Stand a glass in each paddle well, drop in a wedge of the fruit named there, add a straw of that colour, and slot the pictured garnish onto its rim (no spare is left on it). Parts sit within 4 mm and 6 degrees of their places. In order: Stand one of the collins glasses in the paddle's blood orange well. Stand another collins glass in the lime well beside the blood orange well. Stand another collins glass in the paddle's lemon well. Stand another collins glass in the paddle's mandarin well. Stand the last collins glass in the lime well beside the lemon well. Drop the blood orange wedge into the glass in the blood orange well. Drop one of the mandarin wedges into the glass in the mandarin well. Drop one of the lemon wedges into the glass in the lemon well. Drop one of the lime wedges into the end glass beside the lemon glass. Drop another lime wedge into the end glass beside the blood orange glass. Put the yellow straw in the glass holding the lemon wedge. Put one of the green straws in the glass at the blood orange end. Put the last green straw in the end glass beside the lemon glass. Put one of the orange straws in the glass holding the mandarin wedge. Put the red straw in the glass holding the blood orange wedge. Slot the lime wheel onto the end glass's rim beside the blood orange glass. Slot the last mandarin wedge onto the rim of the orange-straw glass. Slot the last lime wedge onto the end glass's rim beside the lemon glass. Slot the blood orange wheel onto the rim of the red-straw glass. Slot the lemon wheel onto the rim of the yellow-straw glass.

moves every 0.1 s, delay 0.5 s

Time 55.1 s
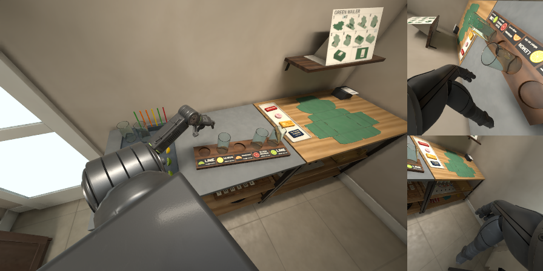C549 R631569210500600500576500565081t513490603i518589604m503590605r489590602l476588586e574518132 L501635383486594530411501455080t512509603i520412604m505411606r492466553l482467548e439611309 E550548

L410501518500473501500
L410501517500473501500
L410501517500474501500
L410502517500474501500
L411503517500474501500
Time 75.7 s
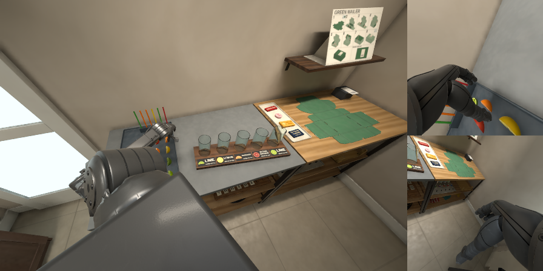C549 R631569210500600500576500565081t513490603i518589604m503590605r489590602l476588586e574518132 L451653387482597516482512402068t512501605i520421606m505420605r492466556l482468550e419604292 E550548

L475515506
L487508503499493498500
hold
hold
L500500499
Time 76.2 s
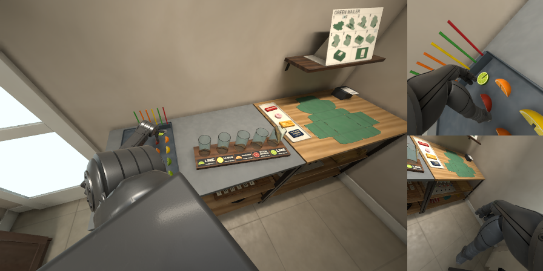C549 R631569210500600500576500565081t513490603i518589604m503590605r489590602l476588586e574518132 L429662394494600504522505403068t513501605i520420606m505420605r491466556l482468550e424606297 E550548

hold
L500502499
L500509500
L500518500
L500524500500499500500
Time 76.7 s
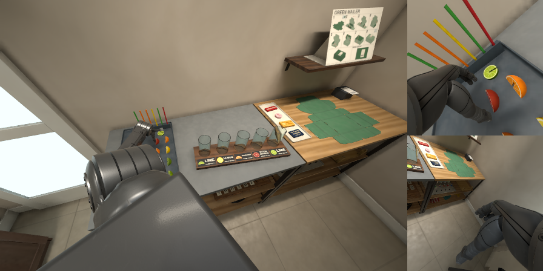C549 R631569210500600500576500565081t513490603i518589604m503590605r489590602l476588586e574518132 L421666396500600502536502407068t513501605i520420606m505420605r491466556l482468550e426606300 E550548

L500525500t500497500i500501500m500503500
L500523500t500492500i500507500m500508500
L500520499t500488500i500511500m500512500
L500513499t500489500i500510500m500512500
Lt500489500i500510500m500511500
Lt500502500i500499500m500505500
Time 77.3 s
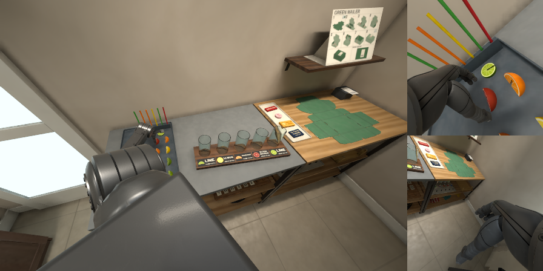C549 R631569210500600500576500565081t513490603i518589604m503590605r489590602l476588586e574518132 L421671396500600502536502407068t513501605i520420606m505420605r491466556l482468550e428608301 E550548

Lt500499500i500500499m500500499
Lt500497500i500502500m500499500r500500498l500499499
Li500503500l500500498
Lt500496500i500504500m500502500r500500497
L499501500l500500498
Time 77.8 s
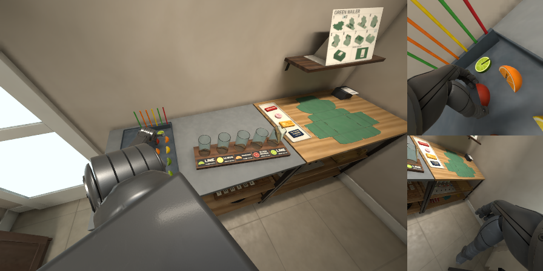C549 R631569210500600500576500565081t513490603i518589604m503590605r489590602l476588586e574518132 L421677396500600502537502407046t513491605i520430606m505434605r491466556l482468550e431609303 E550548

L499498500t501495500r500500498
L499491500m500501500r500499498
L500481500l501499499
L502468500i499504500m500501500
L505457499500501500500
L517445498500504500500
L530437497500507500500
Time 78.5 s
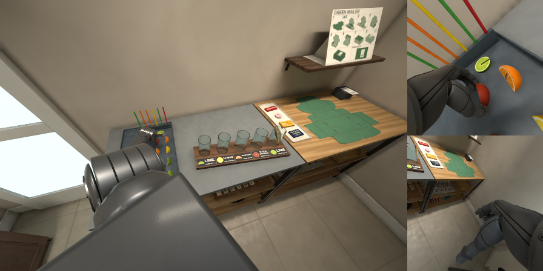C549 R631569211500600500576500565081t513490603i518589604m503590605r489590602l476588586e574518132 L421677396500600501537501407044t513491605i520430605m505437605r491466552l482467547e430609303 E550548

L547438496500511500500e485488496
L561444495500514500500
L573455495500517500500
L581465494499519500500
L586474494499520500500
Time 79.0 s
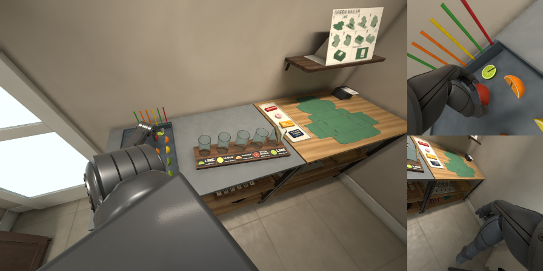C549 R631569210500600500576500565081t513490603i518589604m503590605r489590602l476588586e574518132 L422667396500600502537502407043t513490605i520430605m505438605r492465551l482466546e426607300 E550548

L588480494499520500500
L589485494499520499500
L589487494500521499500
L589488494500521499500e526498533
L589488494500521499500
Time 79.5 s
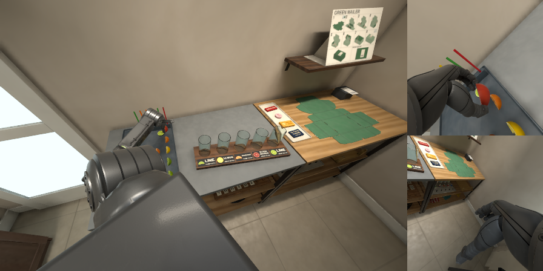C549 R631569210500600500576500565081t513490603i518589604m503590605r489590602l476588586e574518132 L442646395499600502522502402043t513490605i520430605m505438605r492465551l482466546e423604300 E550548

L589488494500521500500
L589488494500521500500
L589488494500521499500
L589488494499521499500
L589487494500521499500
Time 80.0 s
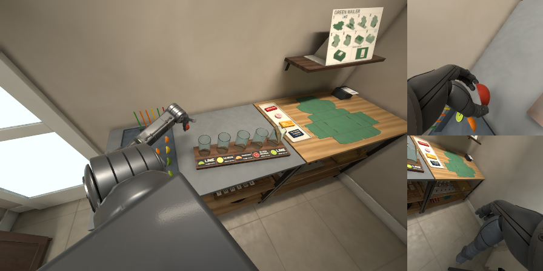C549 R631569210500600500576500565081t513490603i518589604m503590605r489590602l476588586e574518132 L479639393499600501492501400043t513490605i520430605m505438605r492465551l482466546e431604310 E550548

L589487495500521499500
L590487494500521499500
L590487494500521499500
L590488494500521500500
L590490494501521500500t500495500i500504500
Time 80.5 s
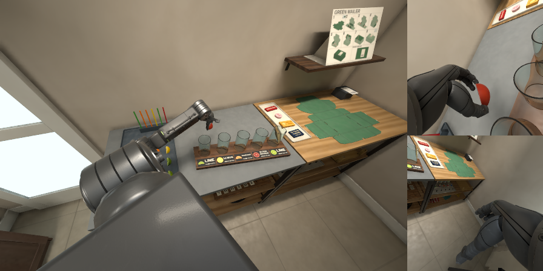C549 R631569210500600500576500565081t513490603i518589604m503590605r489590602l476588586e574518132 L514635391499600501466501406043t513490605i520430605m505438605r492465551l482466546e447604323 E550548

L588493494501520499500
L585497494501520499500
L578504495501518499500
L568511495501516499500
L550519496501512500500
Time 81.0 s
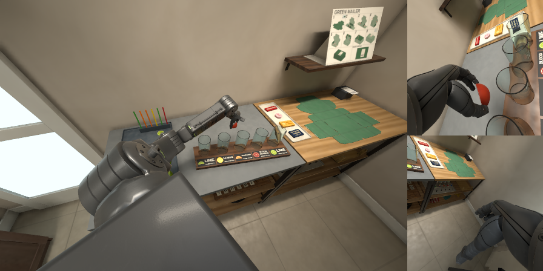C549 R631569210500600500576500565081t513490603i518589604m503590605r489590602l476588586e573518131 L548631389499600500442499419043t513490605i520430605m505438605r492465551l482466546e473603330 E550548

L533523497501508500500
L517519498
hold
hold
hold
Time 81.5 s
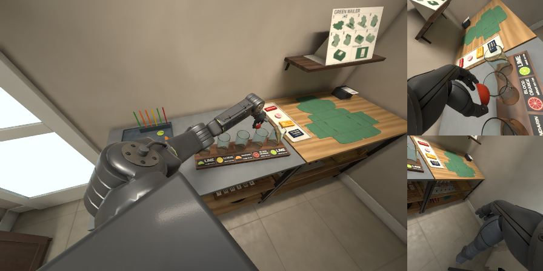C549 R631569210500600500576500565081t513490603i518589604m503590605r489590602l476588586e573518131 L579632388499600500423499436043t512489605i520430606m505438605r492465551l482466546e500594331 E550548

hold
hold
hold
hold
L497499501
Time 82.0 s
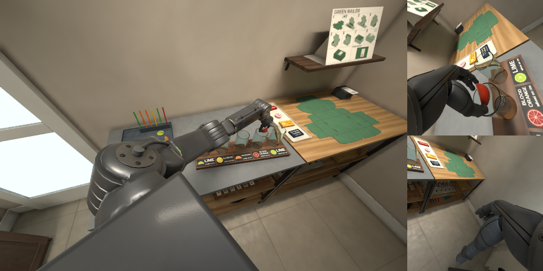C549 R630569210500600500576500565081t513490603i518589604m503590605r489590602l476588586e572518131 L588638387499600500419499441043t512489605i520430606m505438605r492465551l482466546e510590329 E550548

hold
hold
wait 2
L498503499500500499500t501497500i500504500
L497508499t500499500i500501500
L497509499t500501500i500499500m500499500
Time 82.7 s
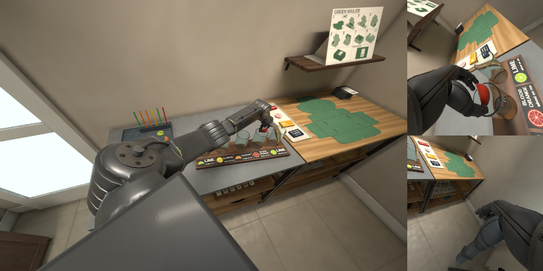C549 R631569210500600500576500565081t513490603i518589604m503590605r489590602l476588586e573518131 L588638388499600501419500441043t512489605i520430606m505438605r492465551l482466546e510589329 E550548

L498508499t500501500i500498500m500498500
L498505499t500502500i500498500m500497500
Lt500504500i500496500m500494500r500500501l500500501
L498495499t500509500i500491500m500487500r500500502
L497486500i500493500m500488500r500501503l500501502
L490470500500498500500i500497499l500501502
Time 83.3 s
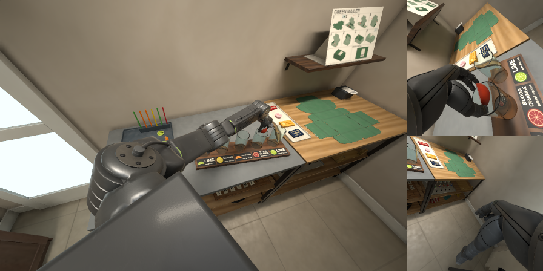C549 R631569210500600500576500565081t513490603i518589604m503590605r489590602l476588586e573518131 L588640388500600501419500441044t512490605i520429606m505438605r492465551l482466546e510590329 E550548

L478459501500495500500t500504499i500499499m500495500r500500502l500501502
L456461503500490500500m500497500r500500502
L435472506500484500500i500499500l500500501
L419487507500480500500
L411499508500478500500
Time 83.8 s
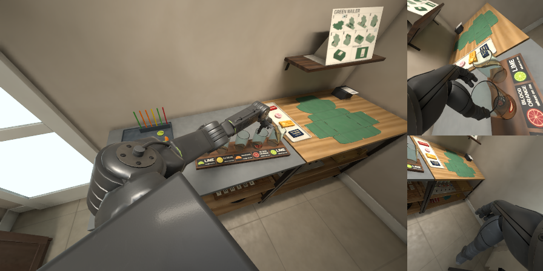C549 R631569210500600500576500565081t513490603i518589604m503590605r489590602l476588586e572518131 L588640387500600501419500441061t512498605i520421606m505426605r492466553l482466547e509590328 E550548

L409507507499478500500
L409512507500478500500
L409515507500478500500
L409517507500478500500
L409518508500477500500
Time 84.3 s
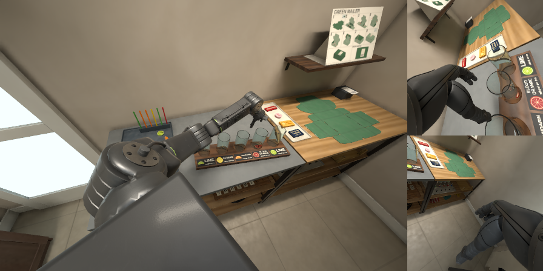C549 R630569210500600500576500565081t513490603i518589604m503590605r489590602l476588586e572518131 L571628389500600501428501430068t512501604i520420605m505421605r492466555l482467550e492597332 E550548

L409518508500477501500
L409518508500477501500
L409518508500478501500
L409518508500478500500
L409519508500478501500
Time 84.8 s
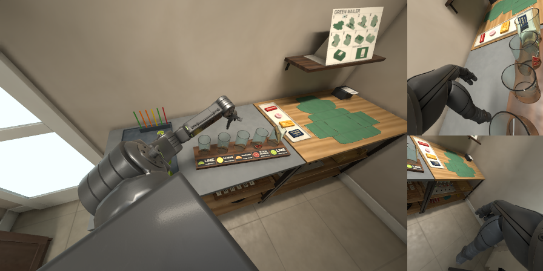C549 R631569210500600500576500565081t513490603i518589604m503590605r489590602l476588586e573518131 L537633392501600501451502413068t512501604i520420605m505421605r492466556l482467550e465605329 E550548

L409518508500477501500
L409519508500477501500
L409520507500477501500
L409522507501477501500
L411525507501478501500e481499479
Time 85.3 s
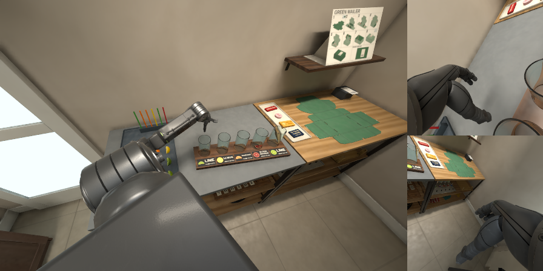C549 R631569210500600500576500565081t513490603i518589604m503590605r489590602l476588586e573518132 L503640395501600501479501402068t512501604i520420605m505421605r492466556l482467550e442605320 E550548

L414529506501478501500e486499483
L422533506500481501500e492501489
L433537505500483500500e499504493
L450538503500487500500
L467536501
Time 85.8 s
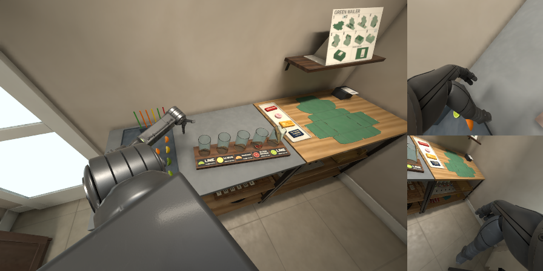C549 R631569210500600500576500565081t513490603i518589604m503590605r489590602l476588586e574518132 L469647398501600501509501400068t512501604i520420605m505421605r492466556l482467550e430604310 E550548

L481526500
L491515499500498501500
hold
hold
hold
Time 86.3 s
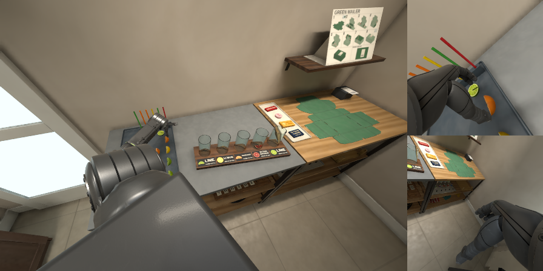C549 R631569210500600500576500565081t513490603i518589604m503590605r489590602l476588586e574518132 L443658400500600501531501405068t512501604i520420605m505421605r492466556l482467550e427605306 E550548

hold
hold
hold
L500500499
hold
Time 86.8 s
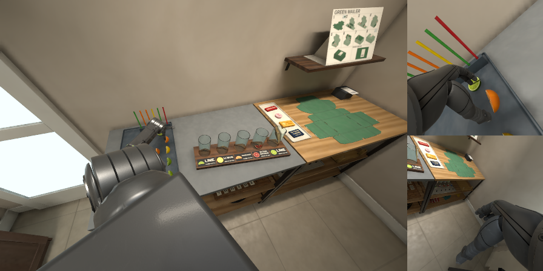C549 R631569210500600500576500565081t513490603i518589604m503590605r489590602l476588586e574518132 L437666400500600501536501407068t512501604i520420605m505421605r492466556l482467550e429606306 E550548

hold
L500509499
L500518499501499500500
L500525499
L501525500t500495500i500504500m500503500
L500523500t500490500i500510500m500509500
L501519500t500486500i500513500m500512500
L500513499t500487500i500513500m500512500
Lt500497500i499502500m500501500
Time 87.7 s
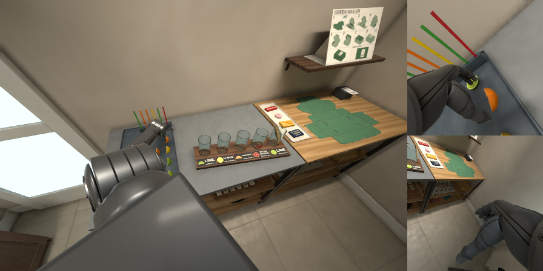C549 R631569210500600500576500565081t513490603i518589604m503590605r489590602l476588586e574518132 L437669400500600502537502407068t512501604i520420605m505421605r492466556l482467550e430607306 E550548

Lt501496500i499501500m500499500r500500498l501500499
Ll501500498
Lr500500497
Lt501497500i500503500l500500498
hold
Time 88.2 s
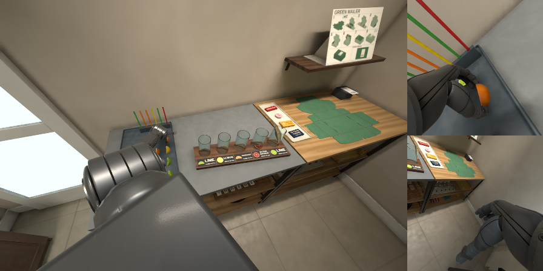C549 R631569210500600500576500565081t513490603i518589604m503590605r489590602l476588586e574518132 L437677400500600502537502407045t512491604i521432605m505433605r492466556l482467550e434609307 E550548

L499501500
L499498500r500499498l500499499
L499491500
L501482499500501500500t501495500i499504500m500502500
L511473497500505500500
L525467495500510500500i499504500
L543463492500517500500t500496500i500505500
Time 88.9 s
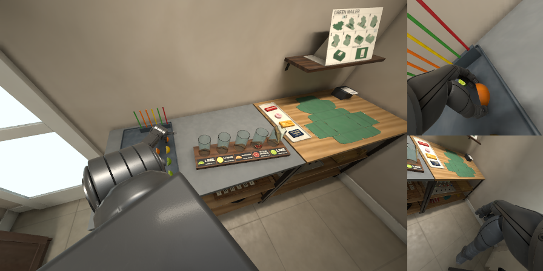C548 R631569211500600500576500565081t513490603i518589604m503590605r489590602l476588586e574518132 L437677401500600502537502407047t512490604i520430605m505431605r492466552l482467547e434609308 E550548

L559460490500523500500e487489500
L571460489499527500500e489487506
L577461488499530500500
L580462487499531500500
L581462486499532500500
